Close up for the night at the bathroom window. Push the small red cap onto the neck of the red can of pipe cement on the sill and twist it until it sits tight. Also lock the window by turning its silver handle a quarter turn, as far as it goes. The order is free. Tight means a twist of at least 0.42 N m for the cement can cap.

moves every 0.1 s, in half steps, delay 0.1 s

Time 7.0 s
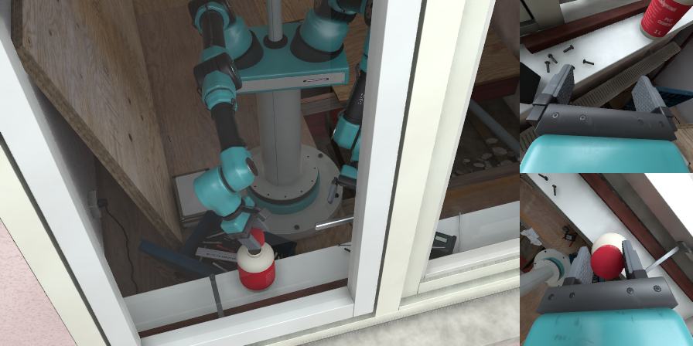C549 R478836481550585482466500406047 L539866525462544418409500542094

hold
hold
R500512500
R498524502
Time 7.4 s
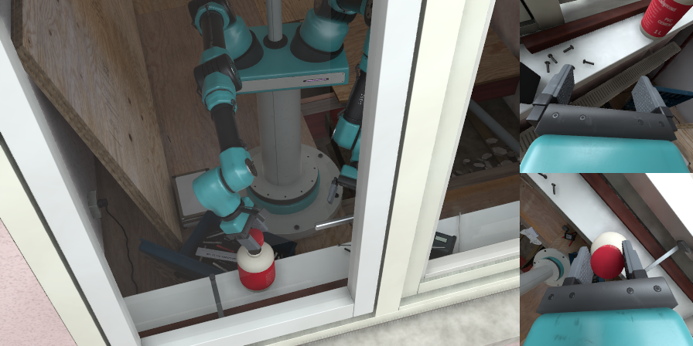C549 R478836481550585482466500406047 L539865525462544418409500542094

R498528502
R498526502
R500526502
R500522500
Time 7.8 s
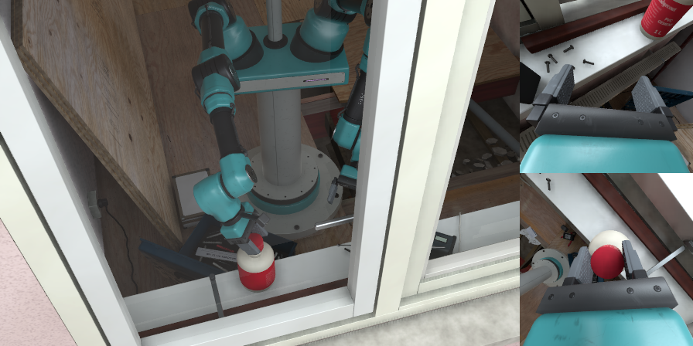C549 R478843481550585482466500406047 L539865525462544418409500542094

R500516500
R500514500
R502512500
R502514500
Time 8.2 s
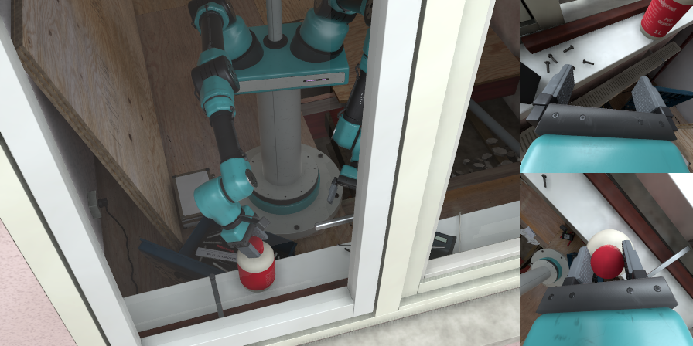C549 R478846481550585482466500406047 L539865525462544418409500542094

hold
R500504500
hold
hold
R500510498500516498500
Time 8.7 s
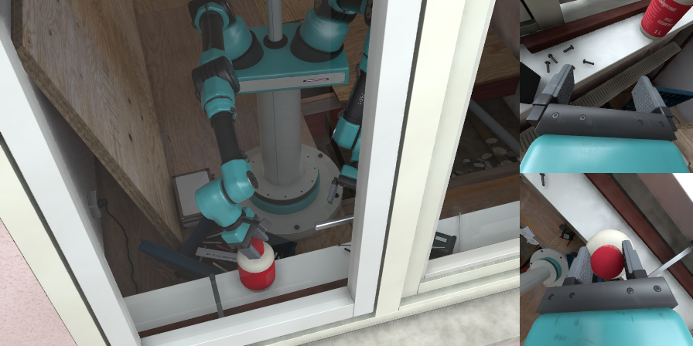C549 R478847481549585482466499406047 L539865525462544418409500542094

R501514496500534498500
R499516494500550498500
R497516494500564500500
R497516495500566500500
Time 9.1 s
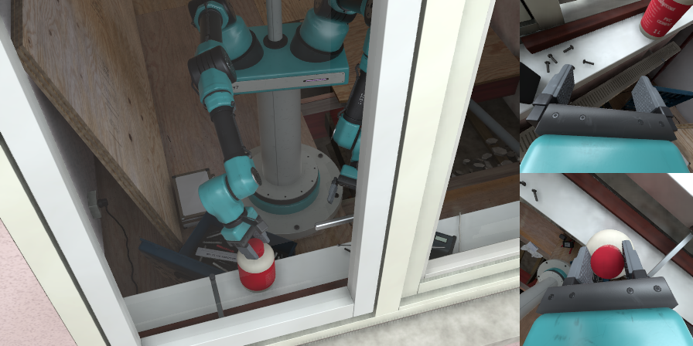C549 R477847480544585471446499416047 L539865525462543418409500542094

R496516497500558500500
R496516497500552500500
R496516497500550500500
R496516499500546500500
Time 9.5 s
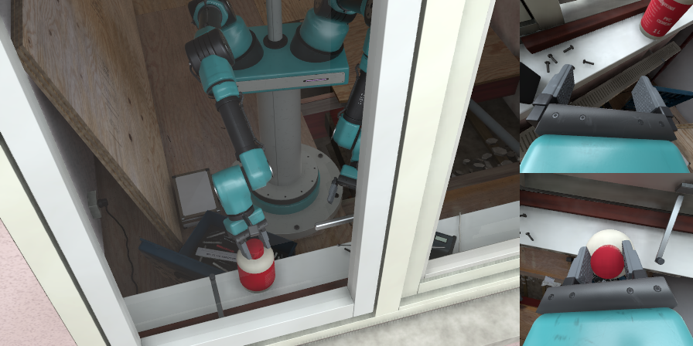C549 R476847479527585455414500448047 L539865525462543418409500542094

R496516499500546500500
R496516499500548500500
R498516500500548502500
R496516499500550502500
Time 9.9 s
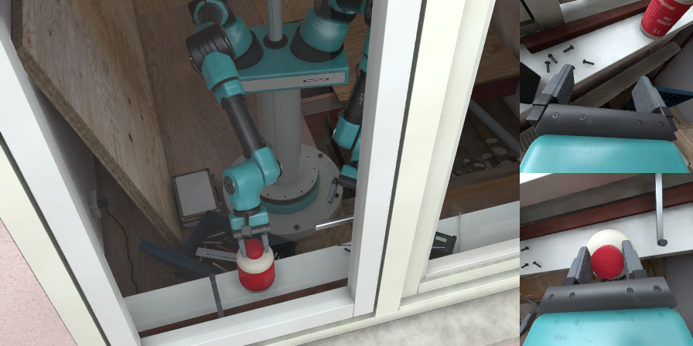C549 R475847478512585449403500477047 L539865525462543418409500542094

R494516499500560502500
R494516501500570502500
R494516503500578502500
R492516503500582502500
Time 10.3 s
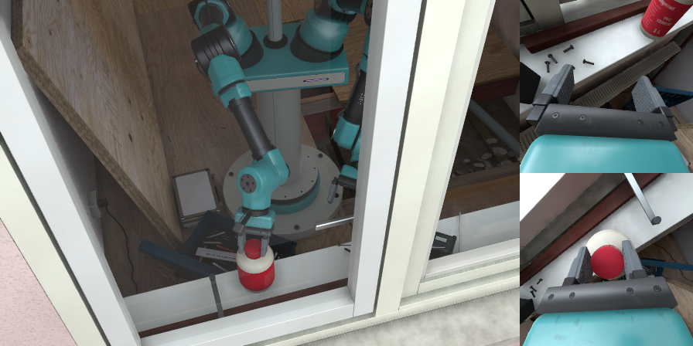C549 R474847479487585449403501526047 L539865525463544418409500542094

R494516503500574502500
R495514505499564504500
R497512504499548504500
R497510504500532502513
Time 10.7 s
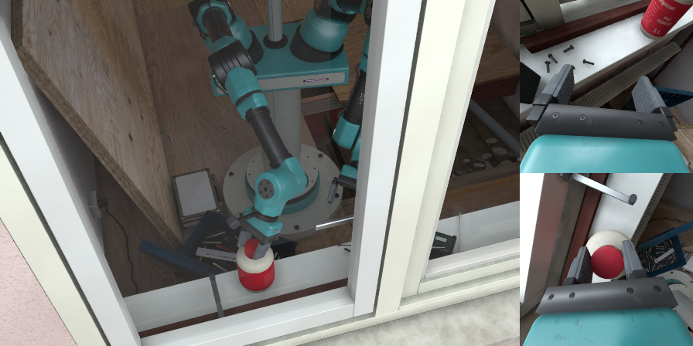C549 R472848480462585464431501573047 L539865525463544418409500542094

R500506502500518502500
R500498500500506502514
R500492498500486502500
R501494496500466500500
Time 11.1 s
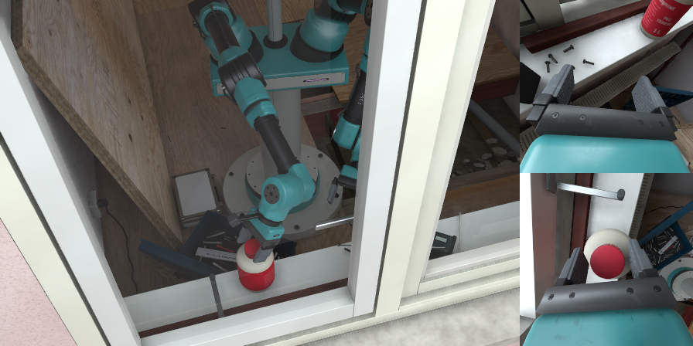C549 R472848480457585470443500582066 L539866525463544418409500542094

R505498495500442500500
R507500495500420500500
R508500497500414498500
R508500497500418498500
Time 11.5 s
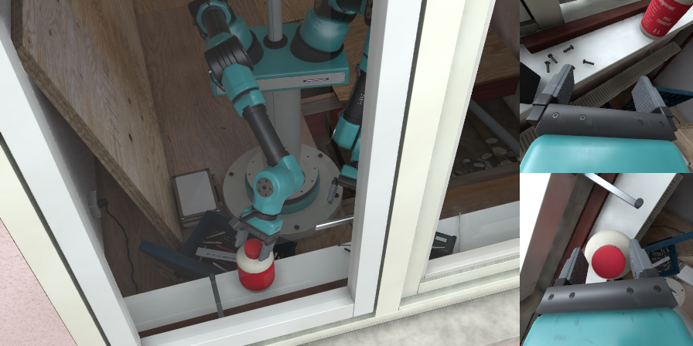C549 R473848479472585455415499552066 L539866525462544418409500542094

R508500497500424498500
R508500499500436498500
R506500501500448498500
R504500501500452500500
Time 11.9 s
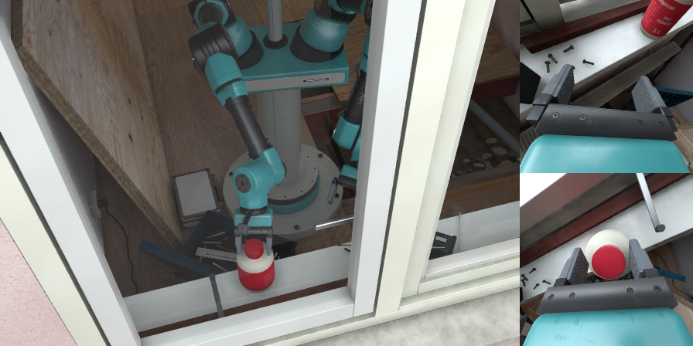C549 R475848479501585447400500498066 L539865525462543418409500542094

R504498501502452500500
R506500503502454500500
R506502503500454500500
R506502503500452500500
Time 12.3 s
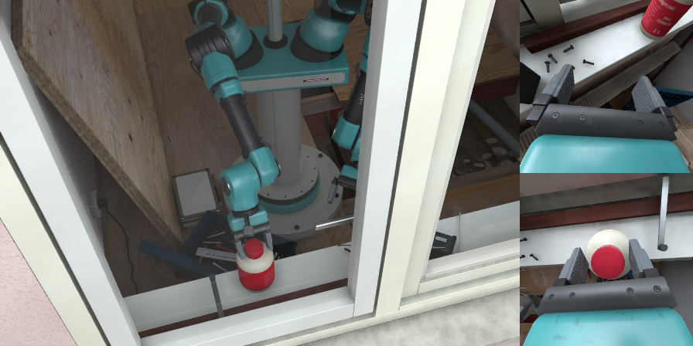C549 R476847479517585450405500468066 L539866525462544418409500542094

R505500505502450500500
R505500505502446498500
R505500505500444498500
R505500505500440500500
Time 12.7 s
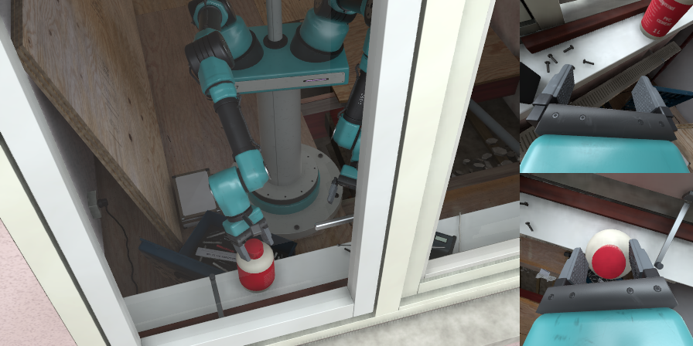C549 R477848480534585460423500436066 L539865525463544418409500542094

R503498506500442500500
R501502506500454498500
R501500504500470500500
R502500502500486500500
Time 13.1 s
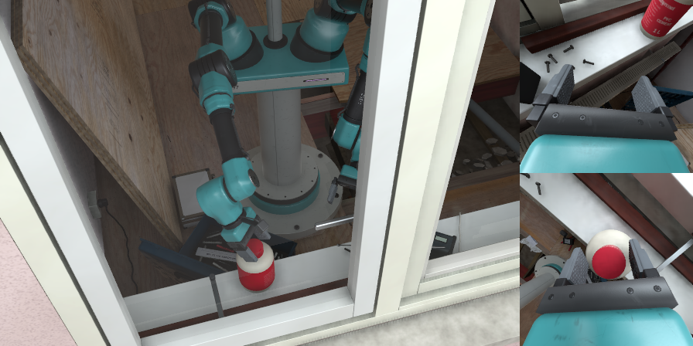C549 R478848481549585479460500408066 L539865525463544418409500542094

hold
hold
hold
R499500496
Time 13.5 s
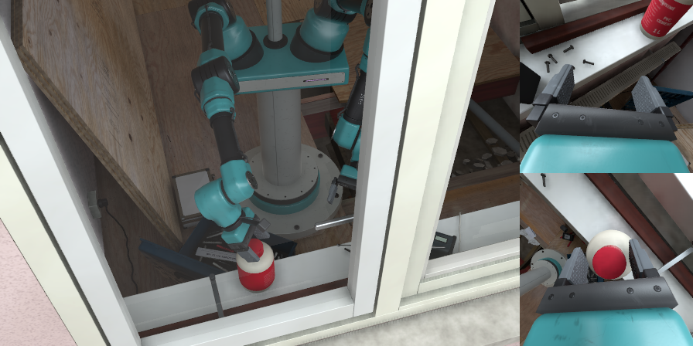C549 R478848481550585482466500406066 L539865525462544418409500542094

R497500494500500500460
R499504496500502500460
R500504498500504500460
R501506496500516500460
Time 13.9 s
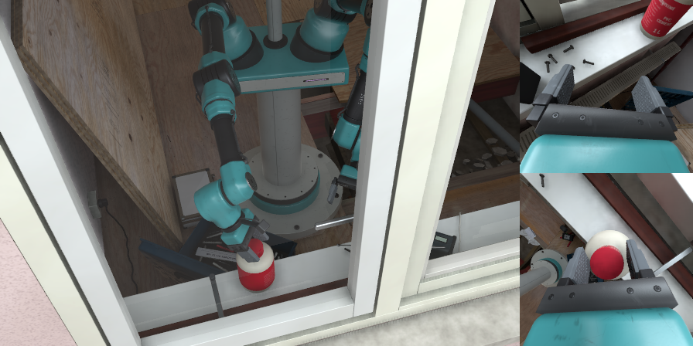C549 R478848480550585482465500406054 L539866525462544418409500542094

R499512496500532500490
R497514495500550502490
R495514495502564502490
R495514495502564500500
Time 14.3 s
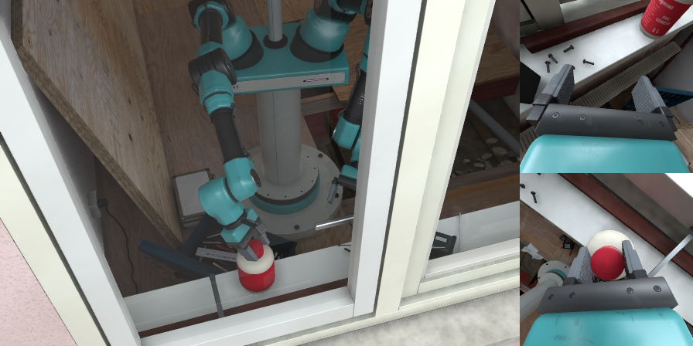C549 R478848479546585473450500414047 L539865525462543418409500542094

R494514497502558502500
R494514499502554502500
R494514499502550502500
R496514499502548502500
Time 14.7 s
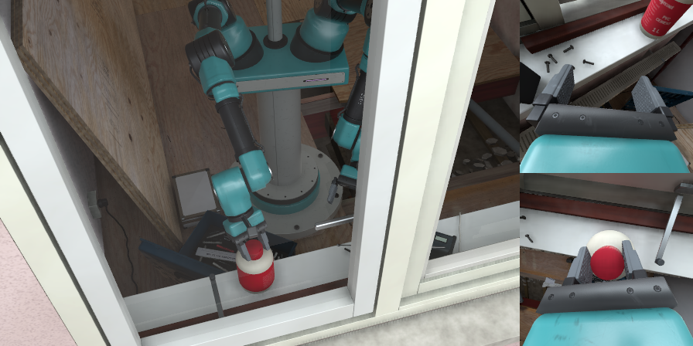C549 R476848478527584454414500449047 L539865525462543418409500542094

R496514499502548502500
R496514499502548502500
R496512499500548502500
R496512501500552502500
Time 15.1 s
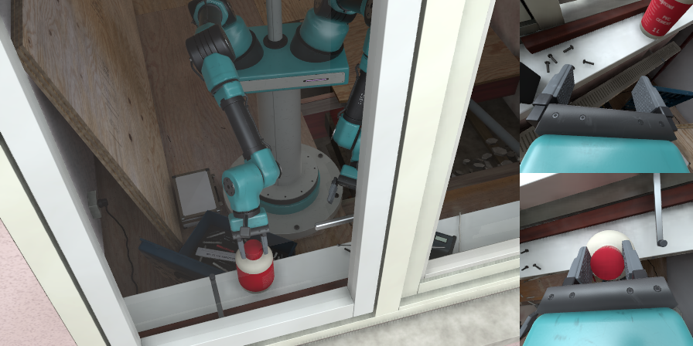C549 R475848478512585448402501479047 L539865525462543418409500542094

R494512501502562502500
R494512501502570502500
R492512503500576502500
R491514505500582502500
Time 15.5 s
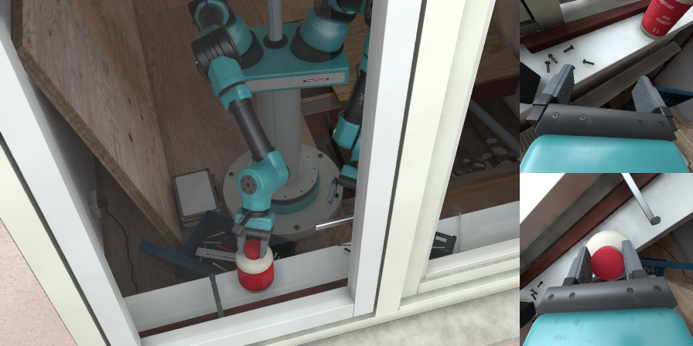C549 R473848478486585449404501528047 L539865525463544418409500542094

R493512505502574502500
R495512503502562502500
R497510504500544502500
R499506504500530502513
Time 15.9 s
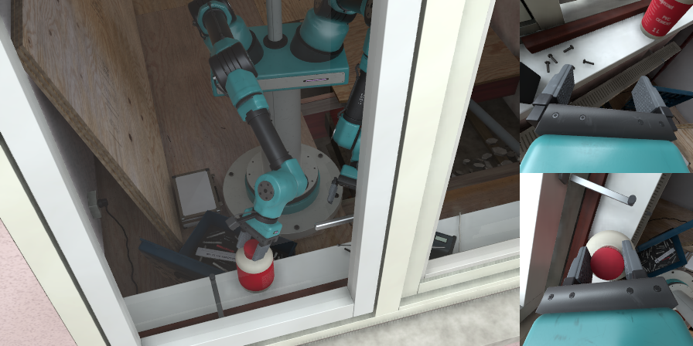C549 R472848479462585464432501574047 L539865525463544418409500542094

R500502502502516500500
R500498500502504500517 L498500500
R500494498500486502500 L479500493502502498500
R503498496500466500500 L453500487
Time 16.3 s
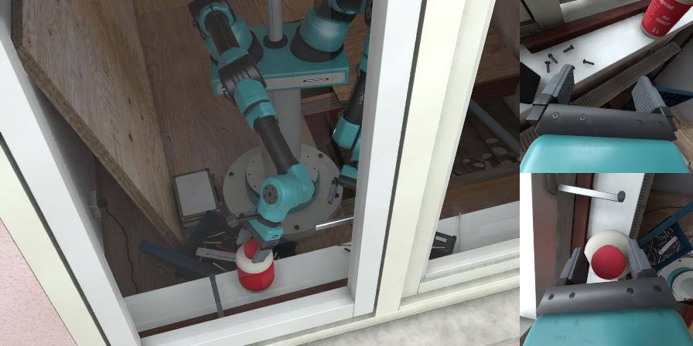C549 R472848479457585470443500582066 L539865525463544418409500542094

R503498494500442500500 L428500480503504496500
R507500495500422500500 L411498475505504497500
R508500497500416498500 L405498474505504497500
R508500497500418498500 L407498475503504496500
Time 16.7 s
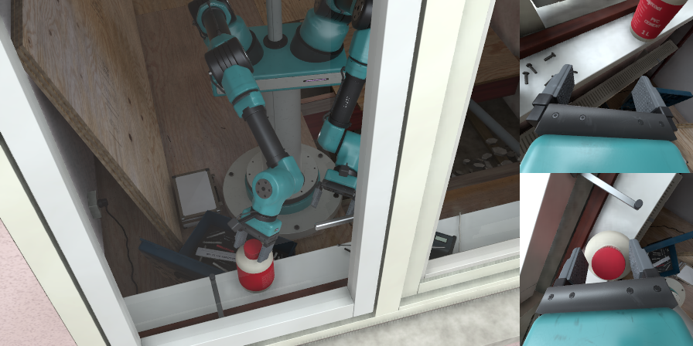C549 R473848478471585455415499553066 L525866520461546420410501544094

R508500497500424498500 L415500476502504498500
R508498499500436498500 L426500478
R506498501500448498500 L437502477
R506500501500452500500 L441500477
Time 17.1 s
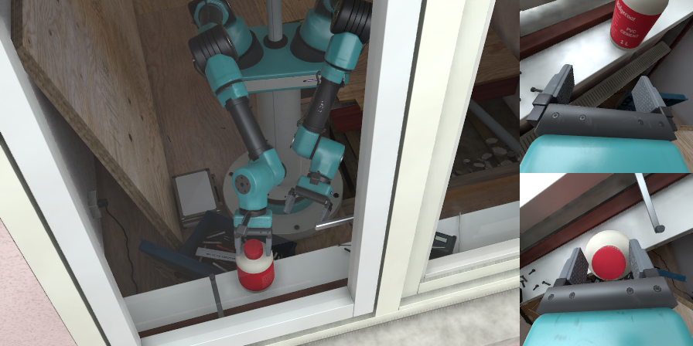C549 R475848478500585447400500499066 L506866515460548422411501546094

R504502501502452500500 L439502471
R504500501502454500500 L441504463498500500500
R506500503500454500500 L441506459498498502500
R508500503500452500500 L449504461
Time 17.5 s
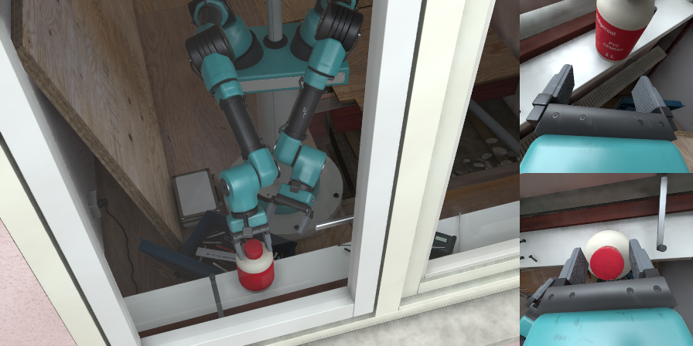C549 R475848478519585451407500464066 L493866508460548422411502546094

R506502503502450498500 L465506463498496502500
R505500505502446498500 L473506464497496504500
R503500505500444500500 L474508466497496504500
R505500505500440500500 L479506465495496503500
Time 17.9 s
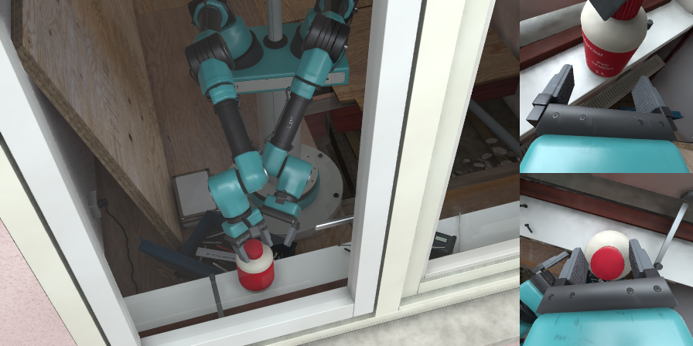C549 R476848479536585461426500432066 L484868500461546420410501544094

R505500507500442498500 L484506471
R503500506500452498500 L492502485498498502500
R501500504500468500500
R500502502500484500500
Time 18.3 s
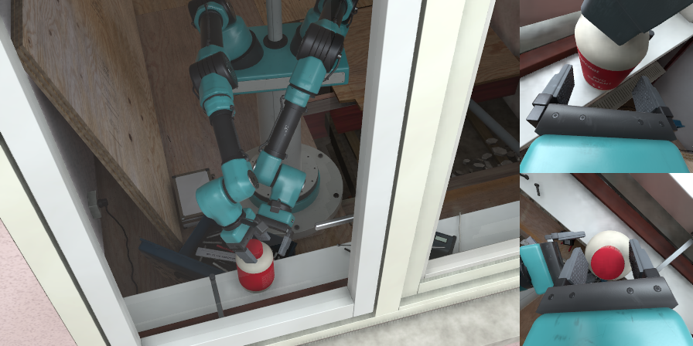C549 R477848480549585479460500409066 L480869494462544418409500542094

R500500500
hold
hold
R500502500500502500460 L495510489
